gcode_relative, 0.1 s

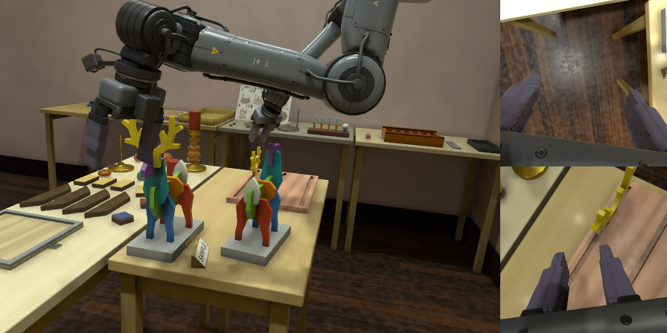R 377 -452 178, 38 -44 -81, -76 -65 -1, 36. L 424 400 284, 22 1 -98, -33 -94 -8, 94. Base. Camera 77 986 452, 21 -94 -25, -97 -23 6

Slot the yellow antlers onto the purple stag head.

T1 G91 G1 X4.8 Y-18.6 Z-5.9 A-0.4 B-0.2 C-7.1 S35.9
